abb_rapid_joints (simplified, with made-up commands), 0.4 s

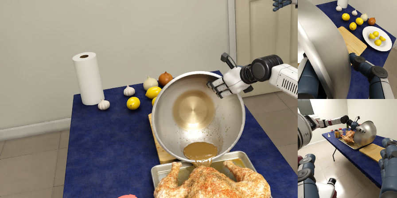R joints 143 53 36 106 26 -65 -23, 486 -123 380, -20 98 -7, 98 20 0, 126, tips 0 -75 145, 23 74 147, 0 74 147, -23 74 147. L joints 133 110 63 127 76 39 -69, 529 452 251, 84 -20 -50, -12 -97 19, 0, tips 0 10 144, 23 -15 147, 0 -5 147, -23 -2 142. Torso joints 162. Camera -107 1523 858, 59 -67 -45, -78 -61 -13
T_ROB_R: MoveAbsJ [142.5,53.2,35.9,105.6,25.7,-65.3,-23.2], v10, fine, tool0;
T_ROB_R: g_MoveTo 126.1;
T_ROB_R: Set_thumb [0.0,-75.3,145.1];
T_ROB_R: Set_index [23.0,73.6,146.7];
T_ROB_R: Set_middle [0.0,73.6,146.7];
T_ROB_R: Set_ring [-23.0,73.6,146.7];
T_ROB_L: MoveAbsJ [132.8,110.4,63.0,127.4,75.9,39.4,-69.0], v10, fine, tool0;
T_ROB_L: g_MoveTo 0.0;
T_ROB_L: Set_thumb [0.0,9.9,144.1];
T_ROB_L: Set_index [23.0,-15.0,146.9];
T_ROB_L: Set_middle [0.0,-5.4,146.8];
T_ROB_L: Set_ring [-23.0,-2.1,142.5];
Set_torso [162.2];

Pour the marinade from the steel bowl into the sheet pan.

T_ROB_R: MoveAbsJ [142.6,53.3,35.9,105.6,25.7,-65.2,-23.2], v10, fine, tool0;
T_ROB_L: MoveAbsJ [135.3,120.5,65.4,124.5,95.4,35.9,-87.5], v150, fine, tool0;
T_ROB_L: Set_thumb [0.0,-12.3,130.7];
T_ROB_L: Set_index [23.0,0.2,141.8];
T_ROB_L: Set_middle [0.0,3.6,143.1];
T_ROB_L: Set_ring [-23.0,-1.0,142.0];
